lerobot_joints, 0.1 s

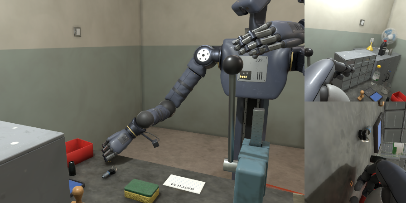R joints 14 33 -9 91 -10 -69 -4, 556 -496 9, -6 -71 -70, 100 -1 -7, 3, tips 18 34 106, 18 60 108, 7 43 74, -10 40 66, -21 39 60. L joints 65 16 -19 88 74 -75 35, 607 22 451, -11 -81 -57, -90 33 -29, 96, tips 15 12 123, 21 -106 124, 4 -106 125, -13 -107 122, -28 -104 102. Torso joints 617. Camera 1345 93 473, -88 -43 -23, -44 90 -1
{"right_j1.pos": 13.9, "right_j2.pos": 32.7, "right_j3.pos": -9.3, "right_j4.pos": 90.5, "right_j5.pos": -9.7, "right_j6.pos": -68.7, "right_j7.pos": -3.6, "right_grip.pos": 3, "right_thumb_x.pos": 17.6, "right_thumb_y.pos": 33.8, "right_thumb_z.pos": 106.0, "right_index_x.pos": 18.0, "right_index_y.pos": 60.4, "right_index_z.pos": 107.9, "right_middle_x.pos": 6.6, "right_middle_y.pos": 43.5, "right_middle_z.pos": 74.5, "right_ring_x.pos": -9.8, "right_ring_y.pos": 40.0, "right_ring_z.pos": 66.0, "right_little_x.pos": -21.5, "right_little_y.pos": 39.1, "right_little_z.pos": 59.7, "left_j1.pos": 64.9, "left_j2.pos": 16.0, "left_j3.pos": -18.9, "left_j4.pos": 88.3, "left_j5.pos": 74.0, "left_j6.pos": -75.0, "left_j7.pos": 34.5, "left_grip.pos": 100, "left_thumb_x.pos": 15.0, "left_thumb_y.pos": 12.0, "left_thumb_z.pos": 123.1, "left_index_x.pos": 21.1, "left_index_y.pos": -105.6, "left_index_z.pos": 124.2, "left_middle_x.pos": 4.0, "left_middle_y.pos": -106.2, "left_middle_z.pos": 125.3, "left_ring_x.pos": -12.6, "left_ring_y.pos": -106.9, "left_ring_z.pos": 121.5, "left_little_x.pos": -28.1, "left_little_y.pos": -104.4, "left_little_z.pos": 102.2, "t1.pos": 617.0}

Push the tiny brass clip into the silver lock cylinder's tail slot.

{"right_j1.pos": 13.7, "right_j2.pos": 31.8, "right_j3.pos": -11.5, "right_j4.pos": 88.7, "right_j5.pos": -15.5, "right_j6.pos": -66.9, "right_j7.pos": -1.9, "right_grip.pos": 3, "right_thumb_x.pos": 17.7, "right_thumb_y.pos": 33.7, "right_thumb_z.pos": 106.0, "right_index_x.pos": 18.3, "right_index_y.pos": 60.0, "right_index_z.pos": 107.4, "right_middle_x.pos": 6.6, "right_middle_y.pos": 43.4, "right_middle_z.pos": 74.5, "right_ring_x.pos": -9.9, "right_ring_y.pos": 39.6, "right_ring_z.pos": 66.1, "right_little_x.pos": -21.3, "right_little_y.pos": 39.1, "right_little_z.pos": 60.1, "left_j1.pos": 64.9, "left_j2.pos": 16.0, "left_j3.pos": -18.9, "left_j4.pos": 88.3, "left_j5.pos": 74.0, "left_j6.pos": -75.0, "left_j7.pos": 34.6, "left_grip.pos": 100, "left_thumb_x.pos": 15.0, "left_thumb_y.pos": 12.0, "left_thumb_z.pos": 123.1, "left_index_x.pos": 21.1, "left_index_y.pos": -105.6, "left_index_z.pos": 124.3, "left_middle_x.pos": 4.0, "left_middle_y.pos": -106.2, "left_middle_z.pos": 125.3, "left_ring_x.pos": -12.6, "left_ring_y.pos": -106.9, "left_ring_z.pos": 121.5, "left_little_x.pos": -28.1, "left_little_y.pos": -104.4, "left_little_z.pos": 102.2, "t1.pos": 617.0}
